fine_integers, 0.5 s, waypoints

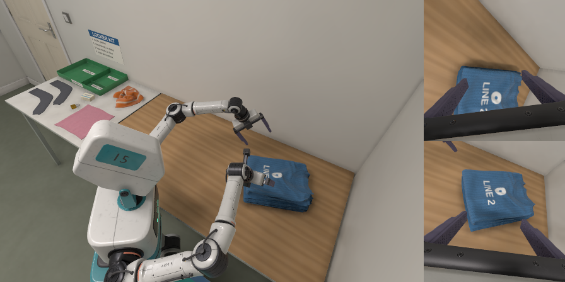R 587 105 244, 50 38 -78, 78 -59 21, 128. L 659 380 245, 54 3 -84, 84 4 54, 128. Base. Camera 286 -515 1129, 10 70 -70, 99 -13 2
58675,10532,24381,-25267,-13618,-10033,12785,65892,38018,24513,18554,19503,5832,12800,0,0,0

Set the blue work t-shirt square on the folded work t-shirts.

done
